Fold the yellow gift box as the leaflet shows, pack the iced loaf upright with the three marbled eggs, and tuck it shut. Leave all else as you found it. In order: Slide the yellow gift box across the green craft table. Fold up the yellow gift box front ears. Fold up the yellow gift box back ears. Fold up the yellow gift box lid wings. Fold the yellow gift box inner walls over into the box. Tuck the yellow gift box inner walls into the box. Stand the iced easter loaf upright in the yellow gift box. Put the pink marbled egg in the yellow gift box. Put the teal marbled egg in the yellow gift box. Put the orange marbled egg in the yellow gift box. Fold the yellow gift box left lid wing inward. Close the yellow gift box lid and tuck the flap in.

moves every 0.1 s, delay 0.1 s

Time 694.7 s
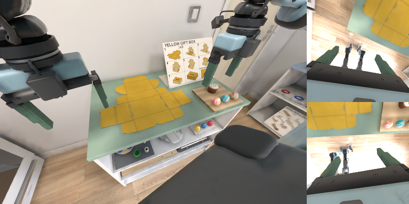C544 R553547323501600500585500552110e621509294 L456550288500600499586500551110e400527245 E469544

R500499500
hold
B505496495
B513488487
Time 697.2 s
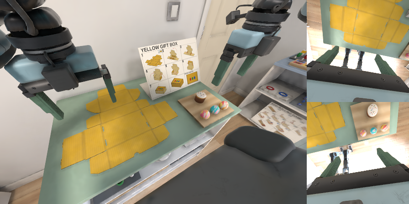C547 R566546315501600500592500539110e630507276 L465548294500600499592500538110e404526260 E477547

hold
hold
hold
hold
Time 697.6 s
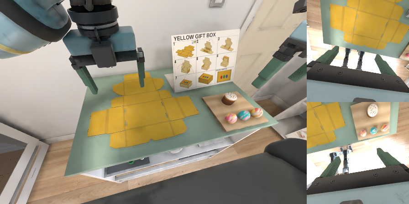C550 R581544302501600500598500522110e636506253 L478547300500600499598500521110e411524278 E488550

hold
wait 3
R501501500
R502502500500502501500
R504504500500503502500
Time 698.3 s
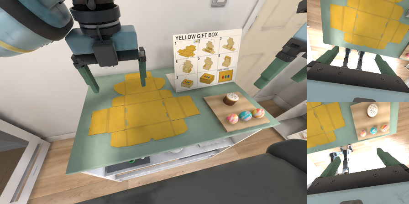C550 R581545302500600500598500520110e637507252 L478547300500600499598500521110e411524278 E488550

R506505501500504503500e505509496
R507507501500505503500e506509494
R507509501500507504500e507514495
R507512501499507505500e508518495
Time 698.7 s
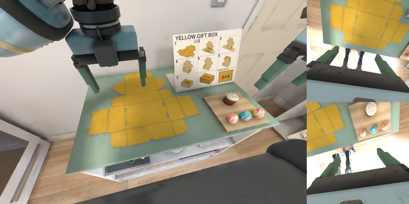C550 R584548302495600500599505513110e640512250 L478547300500600499598500521110e411525278 E488550

R507514502499507506500e508522496
R505515502499508506500e508525497
R502518502498508507500e507527499
R499520503498507507500e506529501
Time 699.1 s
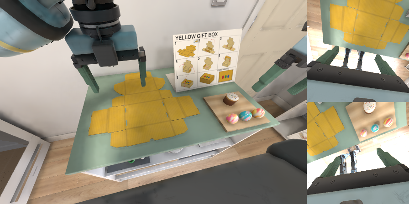C550 R586555303485599499599515501110e643523249 L478547300500600499598500521110e411524278 E488550

R495521504497506508500e504531505
R491522505497506508500e502532508
R486522505497505508500e499532512
R480522505497503507500e497532515
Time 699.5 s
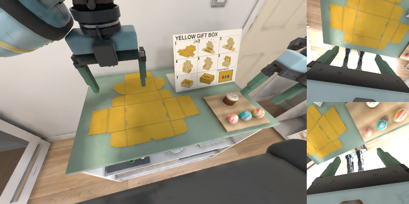C550 R582564305473596496596527492110e644537252 L478547300500600499598500521110e411524278 E488550

R475521506496501506500e493532521
R469519507497500506500e490530523
R465517506497499505500e486527527
R461515504497497504500e483521530
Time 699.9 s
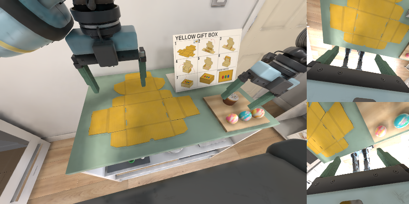C550 R568573308465593491593535490110e639551262 L478547300500600499598500521110e411525278 E488550

R459512503498496503500e481518531
R458510501499495501500e478514532
R458508500499495499500e476508533
R458506498500494498500e474503533
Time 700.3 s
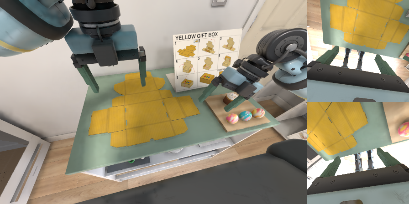C550 R550578308464592486593535496110e629557277 L478547300500600499598501521110e411524278 E488550

R460504497501493498500e474499531
R462503496502493497500e473495530
R465503494503494495500e473491528
R469502494504495494500e474488525
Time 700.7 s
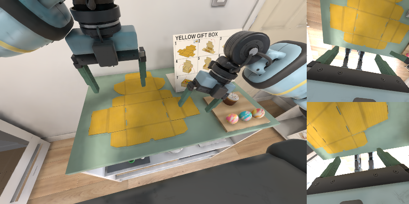C550 R533579306472595486595530506110e617555291 L478547300500600499598501521110e411524278 E488550

R473502494504495494500e475486522
R476502494504495494500e475485520
R480502495504495494500e477485517
R484502495505496495500e480485513
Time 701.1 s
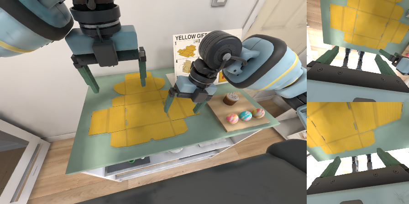C550 R522580304482598490597519516110e606548299 L478547300500600499598501521110e411524278 E488550

R487502496504497495500e485485510
R490502497504497495500e484487509
R492501498504498496500e486490507
R494501498503499497500e490492505
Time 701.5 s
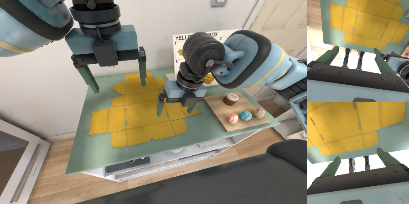C550 R517581303490599496597511521110e599543303 L478547300500600499598500521110e411524278 E488550

R496500499502499498500e494493503
R498501499e497496501
hold
hold
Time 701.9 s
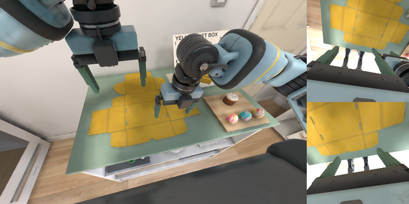C550 R516582302491600498597509522110e597541304 L478547300500600499598500521110e411525278 E488550

hold
hold
R500507500500500500494 L500521507500500500489e493499497
R500516500500500500488 L500543514500500500479e489498495
R500520500 L499551517e490501496
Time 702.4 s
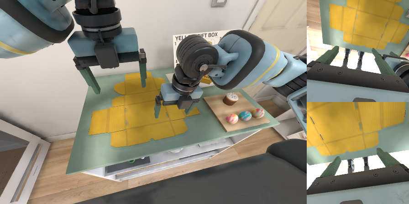C550 R516584302491600498597509522098e598543304 L478554302500600499598501521099e409524277 E488550

R500519500500500500494 L499550517501500500487e495509500
R500517500 L500549517
R500517500500500500495 L500550517500499500489
R501516501 L500551517
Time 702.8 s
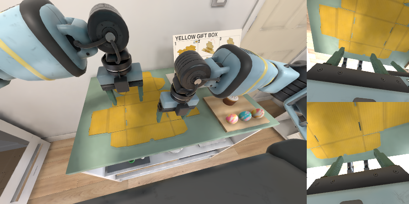C550 R516592302491600498597509522087e598547304 L478576310499600500598501521072e408532278 E488550

R501514500500500500497 L500549516501500500492
R500512500 L500544514
R500510500 L499536512
R500506500 L499521507
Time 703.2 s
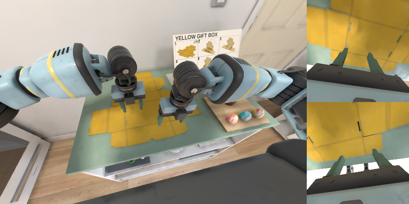C550 R516598302491600498597509522084e599550303 L478597316499600500598501521060e410543279 E488550

L500507502
hold
hold
L499515501
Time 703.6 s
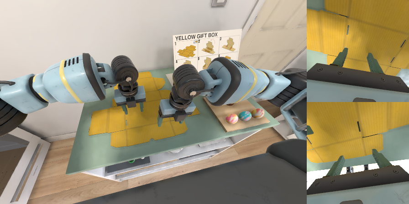C550 R516599302491600498597509522084e599550303 L478600318500600500598500521060e410544279 E488550

L497529501500499500500
L497529500
L499521500
L500515500
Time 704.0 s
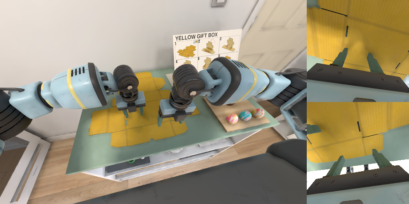C550 R516599302491600498597509522084e599550303 L477611318500600500598500522060e410550279 E488550

L501510500
L500509500
hold
hold
hold
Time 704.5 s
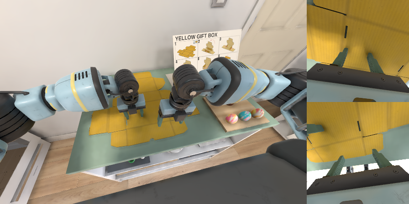C550 R516599302491600498597509522084e599550303 L477612318500600500598500522059e410550279 E488550

L500508500
L499507500
L494507498
L487507497
L482507495
L480507495
L481507495
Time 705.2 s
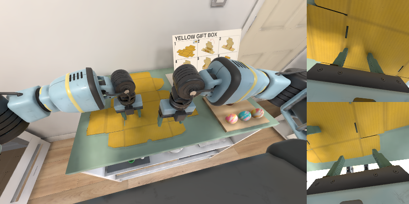C550 R516599302491600498597509522084e599550303 L473612317500600500598500522059e405550277 E488550

L481507495
L481507495e484499492
L480507495
L480507495
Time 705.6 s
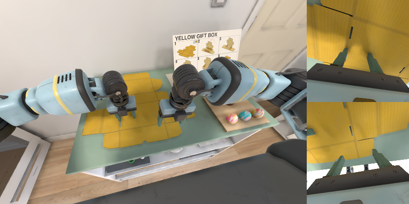C550 R516599302491600498597509522084e598550303 L466612315500600500598500522060e399548274 E488550

L481507496
L487507497
hold
hold
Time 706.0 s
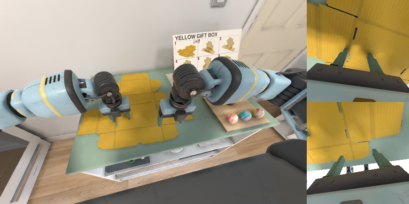C550 R516599302491600498597509522084e599550303 L461612314500600500598500522059e396548272 E488550

L492507498
L489507498500498500500
L487507498500497500500
L487507498499497500500
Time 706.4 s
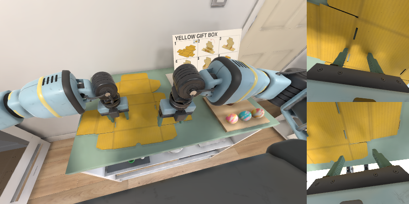C550 R516599302491600498597509522084e598550303 L459612314500600501597500524059e394548270 E488550

L487507498499497500500
L488507498500497500500
L491507499
L494503499500499500503
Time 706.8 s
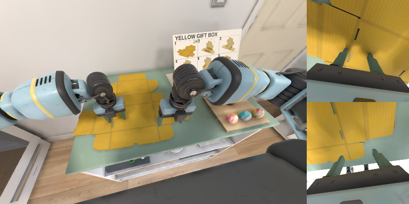C550 R516599302491600498597509522084e599550303 L455612313500600500596500527059e392548269 E488550

R499501501 L495487497500500500503
R499502500 L496470493500501499507
R500503499 L494469480501501498500
R501503499 L490481466501502497509
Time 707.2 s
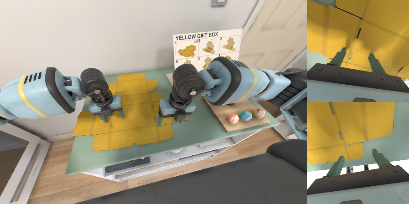C550 R516599302491600498597509522084e599551303 L454603311501600501596499527069e387544265 E488550

R500503500 L487492458501503496500
R499503501 L487497457501503496506e471497470
R500503501 L489500462500502497500
R500502500 L491499470500502497500
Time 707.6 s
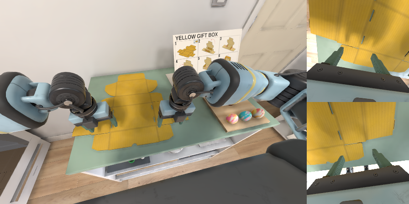C550 R516601302491600498597509522084e599551303 L448600293506600502597493523084e375543253 E488550

R500502500 L495500483
hold
L500501500
L500500500
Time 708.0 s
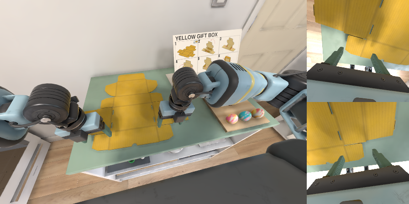C550 R516601302491600498597509522084e599552303 L446600287509600502597491522084e373544250 E488550

R500502499500501500500 L499502500
R497513495500502500500 L496513500500502500500
R495525493500503500500 L493525501500503500500
R495525494500503500500 L493525501500503500500
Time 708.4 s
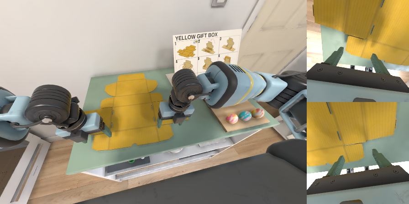C550 R515605301491600498598509520084e598555303 L445604287509600502598491520084e372546248 E488550

R496518495500502500500 L495519500500503500500
R498512496500502500500 L497512500
R499509498 L498509501500501500500
R499508498 L499505501
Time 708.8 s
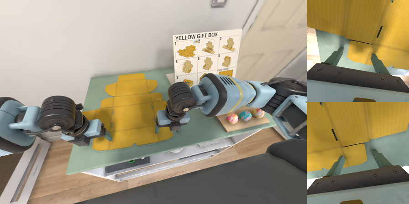C550 R514611300492600499598508517084e596558303 L443611287509600502598491517084e372549247 E488550

R499508498
hold
hold
R494504497 L503503502
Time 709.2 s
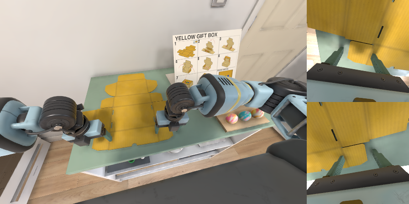C550 R514612300493600500598507517084e595558304 L443612287508600501598492517084e372549248 E488550

R490501496 L507502502
R488500496 L510501503
R490501497 L511501502
R491501498 L510501502
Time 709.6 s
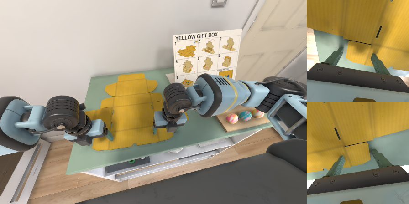C550 R511611299493600499598507516085e592558305 L446612288507600501598493517084e374550250 E488550

R492501498 L508501502
L506501501
R495501499
L505501501
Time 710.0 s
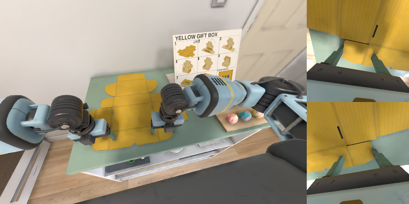C550 R510612298494600499598507516085e591558305 L447612288507600501598493517086e375550252 E488550

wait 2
R494499499 L506499501
R493497499 L507497501
R493493499 L508493501
R493489499 L508489501e501491503
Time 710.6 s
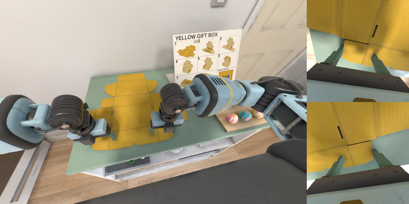C550 R510611298494600499598506516086e590558305 L447611288506600501598494517086e375549252 E488550

R491486498e496491503 L510486501e502491504
R489483498 L512484501
R486481498499500505500 L515482502501501495500
R484482497499500508490 L517482502501500492491
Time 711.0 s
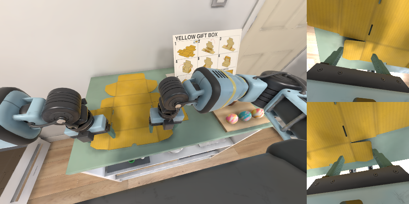C550 R508603298493600499598507516086e589553307 L449603288507600501598493516086e376545254 E488550

R482483497498500511500 L518484503502500489500
R480486497498500515488 L519487503503500485484
R481492497497500516500 L519493503503500484500
R482498497497500516490 L519499503502501484490
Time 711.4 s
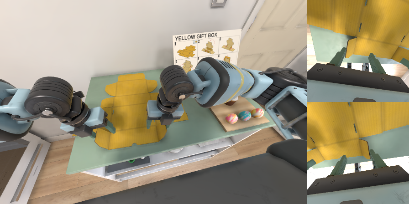C550 R502595297479598497596522516068e590552307 L455595290521598504596479516069e374544252 E488550

R482503498497500516500 L519504503502501484500
R483507498497500515491 L517509503502500484491
R485513499497500514500 L515514503502500485500
R488516499498500514495 L512517503502500486495
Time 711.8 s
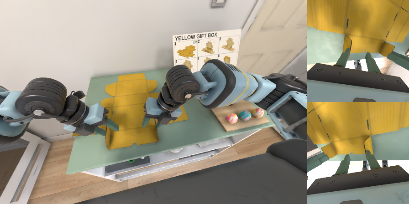C550 R494594296459591494590542515048e593557305 L462593291541591507590459515048e372548249 E488550

R490520500498500513500 L510521502502500487500
R488512500498500514500 L511513503503500487500
R490510498498500513500 L511510501503500487500
R491511498498500512500 L510512501503500487500
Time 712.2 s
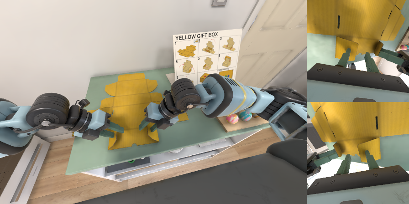C550 R490600295442581490580559513044e599566299 L467600291557581510580442513044e370556243 E488550

R492513500499500512500 L507514501502500487500e497513488
R495514500499501512500 L505514501502500489500
R498509500499501507500 L503509501501500493500
L501504500
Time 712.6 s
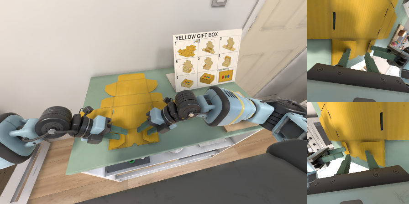C550 R488605295430571489570570511044e603572294 L469605292569571512570430512043e368561238 E488550

hold
hold
R507487501501499486506e488479516 L493488499497500514506
R517474506503499473504e476459529 L483475500495500527504
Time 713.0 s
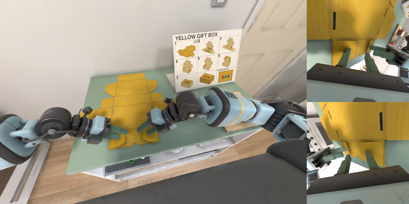C550 R489603295437577489576564512048e601569297 L468603291564576510575436513046e369558241 E488550

R522477524505499472500 L471477516496499528500
R523489542504500476505 L464488533496499525505
R519499553503500482500 L464499544496500519500
R514507557502500486518 L468507549497500514513e517490523
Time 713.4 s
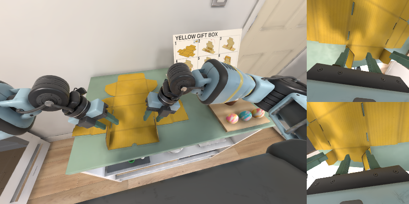C550 R498597311467594495593533516048e593555305 L454597303532595505593467516052e375547252 E488550

R511511559502500488500 L470511552498500511500e520493524
R509513559502500490524 L472512553499500510513
R508514559502500490500 L472513553499500510500
R508514555502500491506 L474514550499500510506
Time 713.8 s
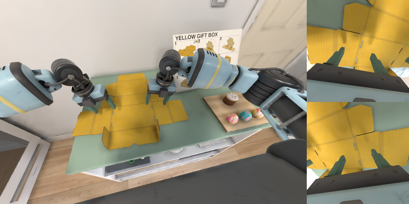C550 R502602337484599496597517516078e583553308 L441602326517598502597482516078e385546263 E488550

R506517544502500493500 L479517540499500508500
R504520530502500495500 L486520527500500506500
R502518515 L493518513
R500514504 L498514504
